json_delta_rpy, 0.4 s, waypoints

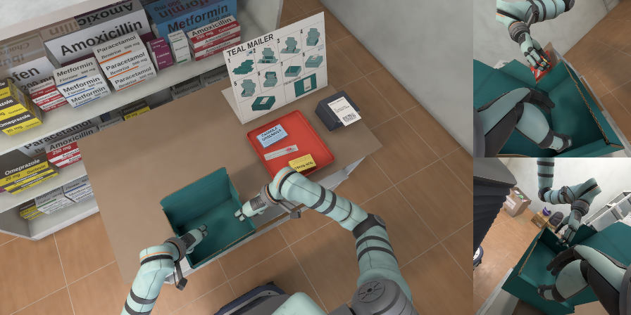R 431 -130 827, 1 10 -99, 15 98 11, 28, tips 13 19 104, 18 59 105, 4 60 105. L 438 50 815, 7 2 -100, -34 94 -1, 53, tips 13 -7 105, 17 -74 105, 4 -72 105. Base. Camera 258 2 1719, 38 -20 -91, -46 -89 0

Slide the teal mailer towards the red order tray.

{"right": {"position": {"x": 0.8, "y": -2.7, "z": -10.0}, "rotation": {"roll": -3.8, "pitch": 0.5, "yaw": 6.0}, "grip": 0.34, "thumb": {"thumb_x": -0.4, "thumb_y": 0.0, "thumb_z": 0.0}, "index": {"index_x": 0.0, "index_y": -0.8, "index_z": 0.0}, "middle": {"middle_x": 0.3, "middle_y": 0.1, "middle_z": -0.1}}, "left": {"position": {"x": -15.1, "y": 36.0, "z": 0.0}, "rotation": {"roll": -2.6, "pitch": 3.3, "yaw": -14.7}, "grip": 0.50, "thumb": {"thumb_x": 0.0, "thumb_y": -6.0, "thumb_z": 0.0}, "index": {"index_x": 0.0, "index_y": 9.3, "index_z": 0.1}, "middle": {"middle_x": 0.0, "middle_y": 7.9, "middle_z": 0.0}}, "base": {"forward": 0.3, "left": 0.1, "turn_left": 0.0}}
